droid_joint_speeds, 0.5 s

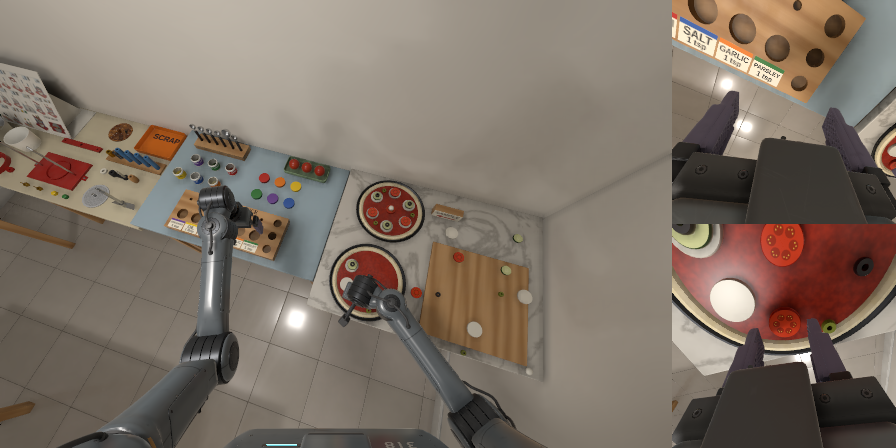R joints -7 9 -31 94 -30 -82 85, 298 -72 893, 0 0 -100, -40 -92 0, 49. L joints 14 2 6 84 3 -98 -9, 510 303 1007, 0 0 -100, 0 -100 0, 94. Torso joints 753. Base. Head 0 68. Camera 217 0 1781, 37 0 -93, 0 -100 0

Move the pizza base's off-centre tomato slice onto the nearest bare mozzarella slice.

[0.06, 0.05, -0.07, -0.10, -0.04, 0.10, 0.10, 0.47, 0.00, 0.00, 0.00, -0.01, 0.00, 0.00, 0.00, 0.00, 0.001, 0.000, 0.000, 0.000, 0.00, 0.00]
